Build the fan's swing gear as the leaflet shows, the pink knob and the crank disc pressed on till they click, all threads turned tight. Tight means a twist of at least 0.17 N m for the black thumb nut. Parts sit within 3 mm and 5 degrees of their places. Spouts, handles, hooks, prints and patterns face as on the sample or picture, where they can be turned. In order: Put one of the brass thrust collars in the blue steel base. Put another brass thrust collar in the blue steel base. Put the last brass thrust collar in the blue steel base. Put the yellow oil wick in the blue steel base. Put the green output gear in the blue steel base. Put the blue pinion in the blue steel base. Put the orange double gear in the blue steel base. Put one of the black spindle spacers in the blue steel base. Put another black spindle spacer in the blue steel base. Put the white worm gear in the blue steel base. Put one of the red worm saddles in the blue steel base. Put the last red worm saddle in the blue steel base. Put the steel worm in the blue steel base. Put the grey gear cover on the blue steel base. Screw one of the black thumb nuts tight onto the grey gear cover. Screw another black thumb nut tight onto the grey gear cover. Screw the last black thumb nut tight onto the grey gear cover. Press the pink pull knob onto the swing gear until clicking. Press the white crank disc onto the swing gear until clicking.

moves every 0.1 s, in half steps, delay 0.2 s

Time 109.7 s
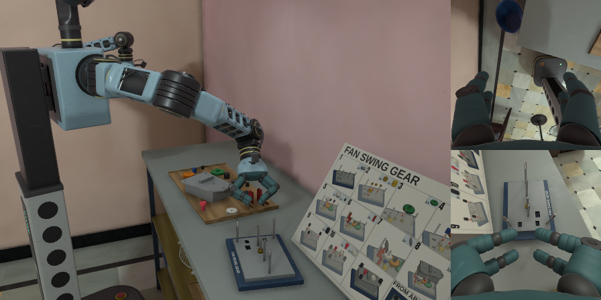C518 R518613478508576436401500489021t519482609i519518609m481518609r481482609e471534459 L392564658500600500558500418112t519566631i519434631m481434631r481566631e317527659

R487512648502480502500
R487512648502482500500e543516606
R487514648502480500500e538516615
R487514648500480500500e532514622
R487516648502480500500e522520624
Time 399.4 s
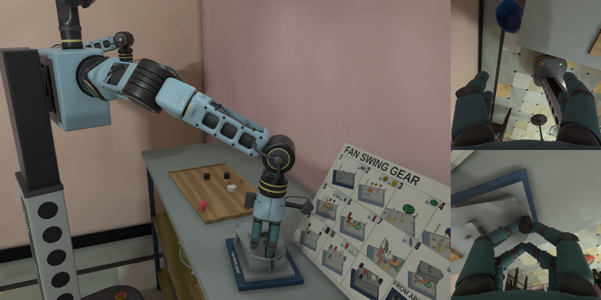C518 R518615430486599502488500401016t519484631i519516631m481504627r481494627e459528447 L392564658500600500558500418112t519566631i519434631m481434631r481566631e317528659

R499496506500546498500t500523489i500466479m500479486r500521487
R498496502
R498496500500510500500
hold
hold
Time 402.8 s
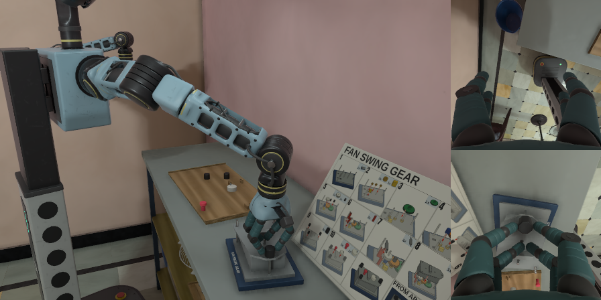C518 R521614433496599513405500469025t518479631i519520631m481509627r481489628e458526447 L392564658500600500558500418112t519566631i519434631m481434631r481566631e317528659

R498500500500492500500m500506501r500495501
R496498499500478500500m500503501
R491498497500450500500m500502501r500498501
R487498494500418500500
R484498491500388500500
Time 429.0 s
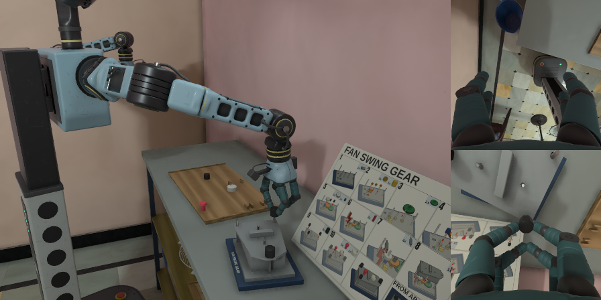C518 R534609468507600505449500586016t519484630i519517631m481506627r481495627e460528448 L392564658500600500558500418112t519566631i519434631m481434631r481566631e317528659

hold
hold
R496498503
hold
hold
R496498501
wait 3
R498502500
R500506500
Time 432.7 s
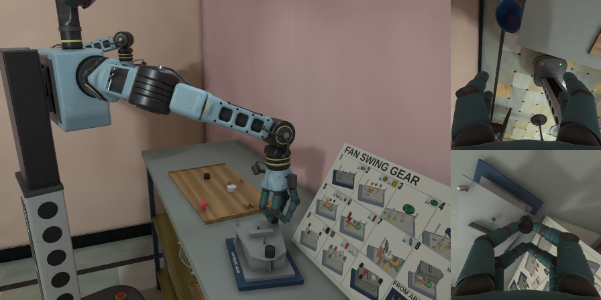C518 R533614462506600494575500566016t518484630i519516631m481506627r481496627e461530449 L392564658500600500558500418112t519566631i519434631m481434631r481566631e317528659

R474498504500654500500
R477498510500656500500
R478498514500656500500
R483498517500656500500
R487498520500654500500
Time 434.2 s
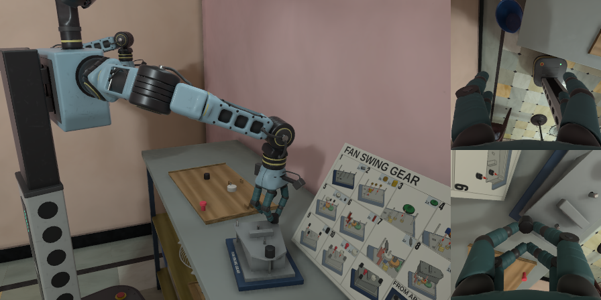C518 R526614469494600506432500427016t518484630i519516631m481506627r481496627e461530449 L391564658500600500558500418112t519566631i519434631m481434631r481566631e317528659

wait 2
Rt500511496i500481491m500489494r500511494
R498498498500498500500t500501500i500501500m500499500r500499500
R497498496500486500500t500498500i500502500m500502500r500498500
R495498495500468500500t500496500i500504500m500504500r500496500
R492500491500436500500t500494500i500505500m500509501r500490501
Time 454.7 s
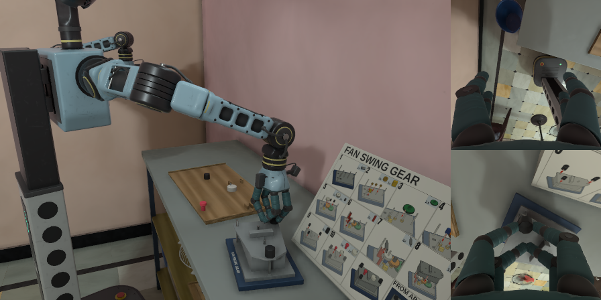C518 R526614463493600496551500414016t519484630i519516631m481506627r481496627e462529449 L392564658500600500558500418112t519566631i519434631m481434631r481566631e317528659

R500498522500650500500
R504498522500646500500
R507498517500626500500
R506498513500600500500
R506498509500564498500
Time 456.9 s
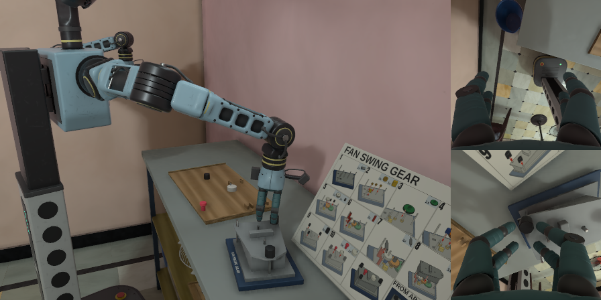C518 R525614466492600501489500401031t519477631i519523631m481521631r481479631e462529449 L392564658500600500558500418112t519566631i519434631m481434631r481566631e317528659

R511498482500350500500m500501500r500499500
R514498485500350500500
R516498487500350500500
R517498493500350500500
R520498497498350498500
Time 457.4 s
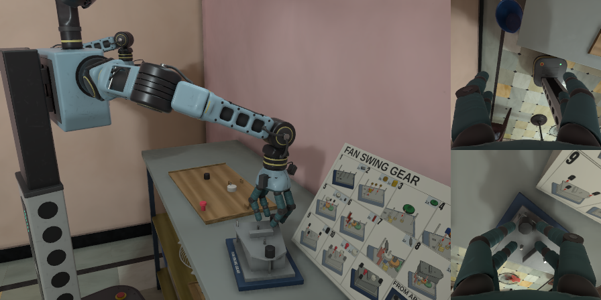C518 R527614462495600494579500439030t519477631i519523631m481523631r481477631e462529449 L392564658500600500558500418112t519566631i519434631m481434631r481566631e317528659

R518498501500350498500
R519498505500350500500
R516498509500350500500
R515498514500350500500
R511498516500350498500
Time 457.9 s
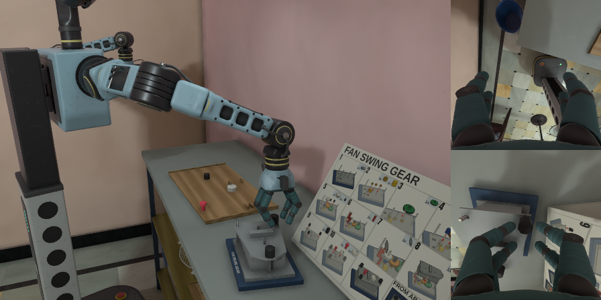C518 R531614462503600492593500537030t519477631i519523631m481523631r481477631e461528449 L392564658500600500558500418112t519566631i519434631m481434631r481566631e317528659

R508498521500350498500
R504498522500350498500
R500500522500352500500
R494500521498352500500
R491500520500364500500
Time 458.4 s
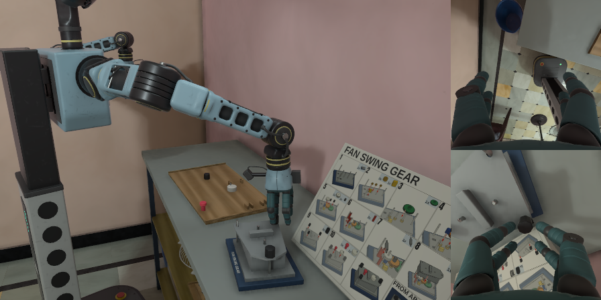C518 R534614465509600499516500599030t519477631i519523631m481523631r481477631e461528449 L392564658500600500558500418112t519566631i519434631m481434631r481566631e317528659

R490498514500384500500
R492498510500418500500
R493498505500452500500
hold
hold
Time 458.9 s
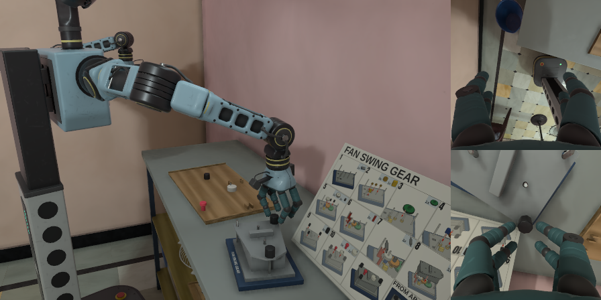C518 R533614469506600506435500576030t519477631i519523631m481523631r481477631e461529449 L392564658500600500558500418112t519566631i519434631m481434631r481566631e317528659

hold
hold
Rt500506500i500494500m500495500r500505500
hold
Rt500506500i500494500m500495500r500505500
R498498498500502498500t500501500i500494500m500495500r500505500
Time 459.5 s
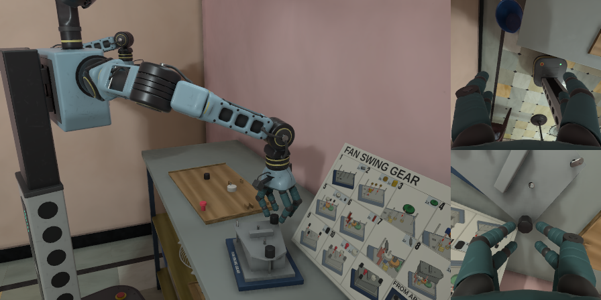C518 R533614469506600506428500569030t519477631i519523632m481523631r481477631e461529449 L392564658500600500558500418112t519566631i519434631m481434631r481566631e317528659

R500498498500514498500i500498499m500495500r500505500
R501498496500532500500t500507498i500491497m500493498r500506498
R505498491500562500500t500516494i500479491m500482492r500518492
R506498487500592500500t500523489i500468482m500472484r500527484
R505498483500618500500t500524488i500466480m500475484r500525484
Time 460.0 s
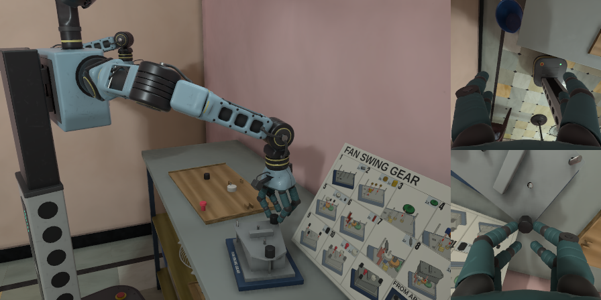C518 R533614469507600506430500572020t519481632i519518632m481515631r481485631e461528449 L391564658500600500558500418112t519566631i519434631m481434631r481566631e317528659

R503496481500636498500i500465480m500480487r500520488
R498496478500644498500m500480487r500520488
R494496479500648498500t500523489m500479487
R488496480500650500500i500465479r500521487
R485496482500650500500
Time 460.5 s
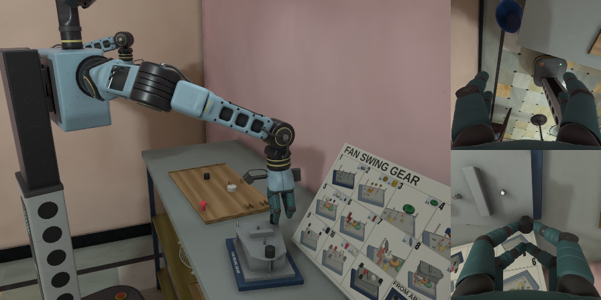C518 R535615466509600500503500600016t519484631i519516631m481505627r481495627e461528449 L392564658500600500558500418112t519566631i519434631m481434631r481566631e317528659

R481496485500650500500
R480496489500650500500
R477496494500650500500
R475496498500650500500
R476496502500650500500
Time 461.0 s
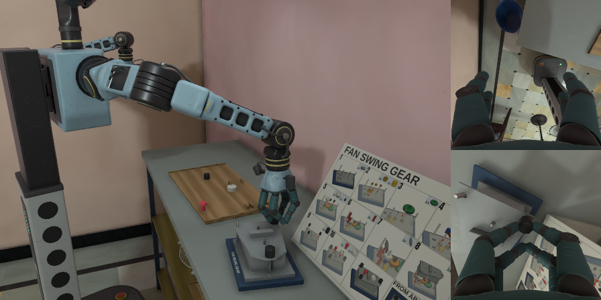C518 R532615462504600492587500549016t519484631i519516631m481505627r481495627e461528449 L392564658500600500558500418112t519566631i519434631m481434631r481566631e317528659

R477496506500650500500
R478496512500650500500i500465480m500480487r500520488
R480496516500650498500
R485496519502652498500
R487496520502652498500
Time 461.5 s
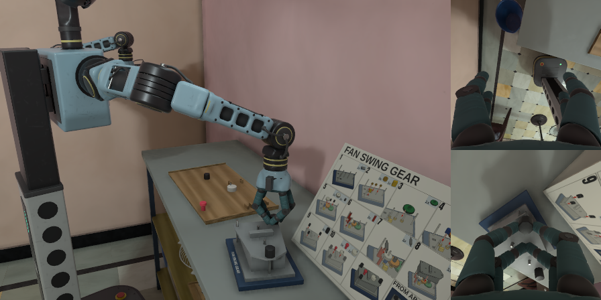C518 R528615461497600492592500460016t519484631i519516631m481505627r481495627e462529449 L392564658500600500558500418112t519566631i519434631m481434631r481566631e317528659

R492496522502650500500
R498496523502650500500
R502496522502650500500
R506496521502646500500
R507496517500626500500
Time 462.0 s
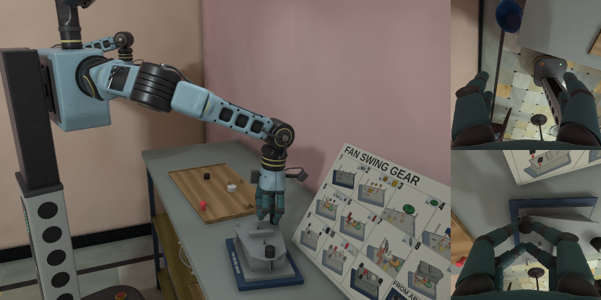C518 R525615465492600499513500401016t518484631i519516631m481505627r481495627e462529449 L392564658500600500558500418112t519566631i519434631m481434631r481566631e317528659

R508496513500600500500
R506496509500564498500
hold
hold
hold
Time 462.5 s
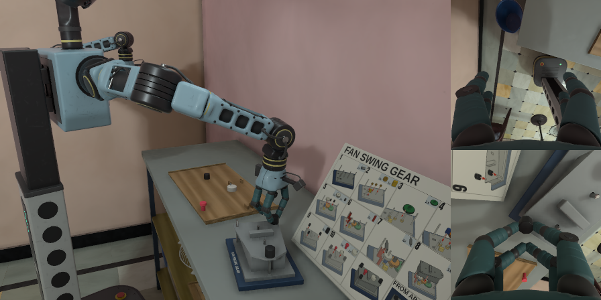C518 R527615469494600506429500430016t519484631i519516631m481505627r481495627e462529449 L392564658500600500558500418112t519566631i519434631m481434631r481566631e317528659

Rt500522490i500466480m500481488r500519488
hold
Rt500511496i500481493m500490495r500510495
R498496500500500500500t500499500i500499500m500499500r500501500
R498496498500494500500t500498500i500502500m500502500r500498500
R495496497500480500500t500496500i500504500m500504500r500496500
R493498495500452500500t500494500i500505499m500509501r500491501
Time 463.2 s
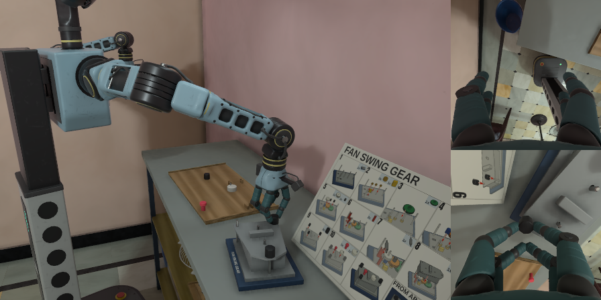C518 R527615469494600506425500434018t519484631i519518632m481506627r481494627e462529449 L392564658500600500558500418112t519566631i519434631m481434631r481566631e317528659

R490498490500422500500i500505499m500512502r500488502
R489498486500394500500t500497500i500502499m500511503r500489503
R491498481500372500500m500508502r500492502
R494498479500360500500m500505502r500495502
R498498478500354500500m500503501r500497501
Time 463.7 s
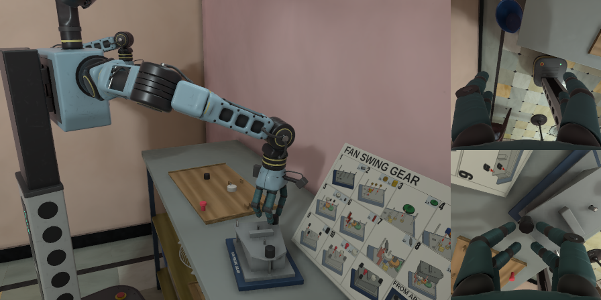C518 R526614468492600504453500412030t519477631i519524631m481517629r481483629e462529449 L392564658500600500558500418112t519566631i519434631m481434631r481566631e317528659

R502500479500352500500r500498501
R507500481500350500500
R511500482500350500500m500501500r500499500
R514498485500350500500
R516498487498350500500
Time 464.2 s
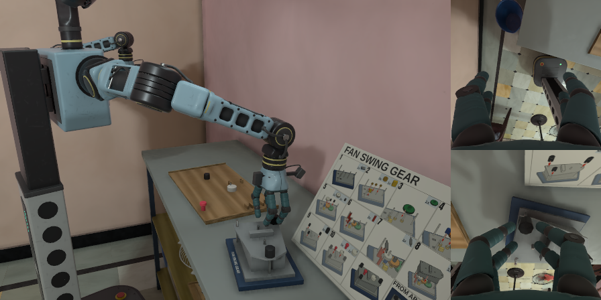C518 R526614464493600496548500412030t519477631i519523631m481522631r481478631e462529449 L392564658500600500558500418112t519566631i519434631m481434631r481566631e317528659

R517498493498350500500
R520498497498350500500
R519498503500350500500
R519498507500350500500
R516498509500350500500
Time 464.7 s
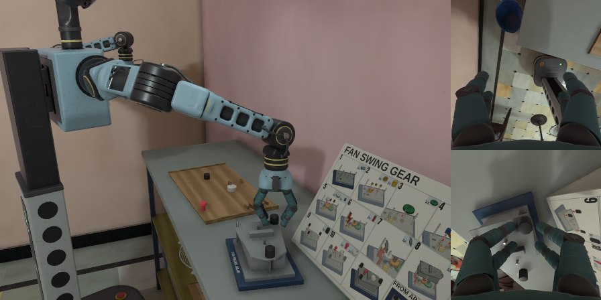C518 R529614461499600491599500486030t519477631i519523631m481523631r481477631e462529449 L392564658500600500558500418112t519566631i519434631m481434631r481566631e317528659

R515498514500350500500
R511498516500350500500
R507498519500350500500
R503498520500350500500
R500498520500350498500
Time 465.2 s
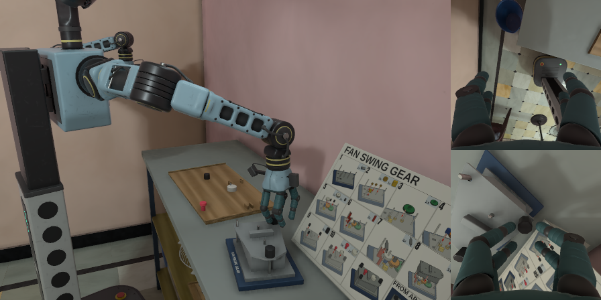C518 R534614464507600495554500584030t519477631i519523631m481523631r481477631e462529449 L392564658500600500558500418112t519566631i519434631m481434631r481566631e317528659

R496498521500352498500
R491498520500364498500
R491498516500386500500
R492498512500418500500
R493500505500452500500
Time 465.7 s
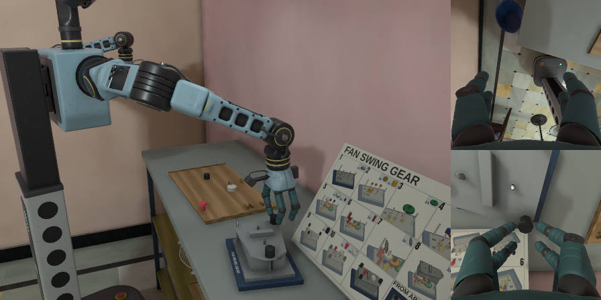C518 R534614468508600504458500591030t519477631i519523631m481523631r481477631e461528449 L392564658500600500558500418112t519566631i519434631m481434631r481566631e317528659

hold
hold
hold
R498498500
Rt500505500i500495500m500495500r500505500
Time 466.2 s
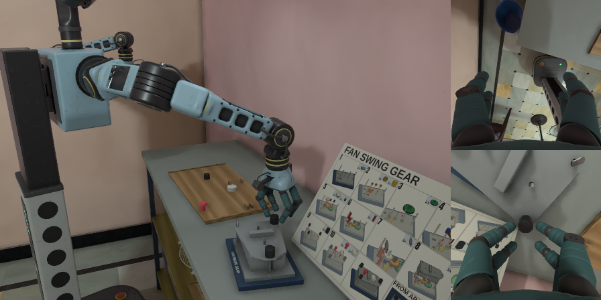C518 R533615469506600506428500569030t519477631i519523631m481523631r481477631e461528449 L392564658500600500558500418112t519566631i519434631m481434631r481566631e317528659

Ri500491500
Rt500505500i500496500m500495500
Rt500505500i500496500m500495500r500505500
R498498498500502500500t500499500i500501500m500495500r500505500
R500498498500514500500t500504499i500494499m500495499r500505499
R501498496500534500500t500512495i500481492m500483493r500516493
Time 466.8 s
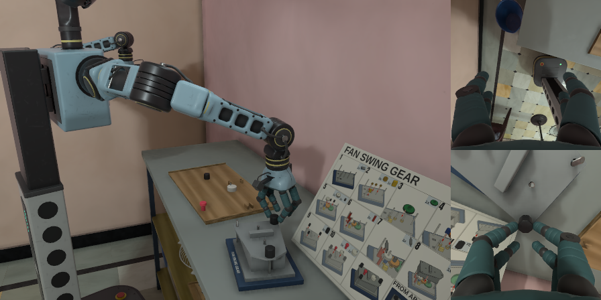C518 R533614469506600506428500569020t519482631i519518631m481517631r481482631e461529449 L392564658500600500558500418112t519566631i519434631m481434631r481566631e317528659

R503498491500568500500t500521491i500469484m500473485r500526485
R503498485500598500500t500522489i500467481m500473483r500526483
R503496481500626500500t500523489i500466481m500479486r500522487
R500496478500644500500r500521487
R496496476500656500500
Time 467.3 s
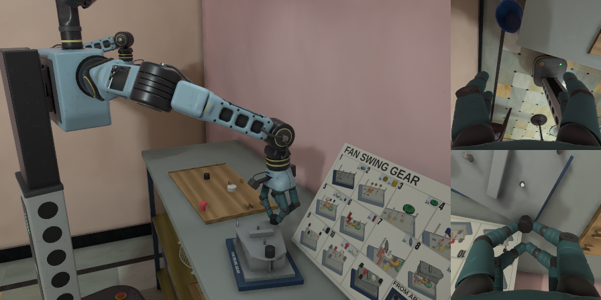C518 R534615468507600505445500584016t518483630i519516631m481505627r481494627e462529449 L392564658500600500558500418112t519566631i519434631m481434631r481566631e317528659

R492496477500660500500
R486496480500660500500
R481496483500660500500
R478496488498660500500
R476496492498662500500
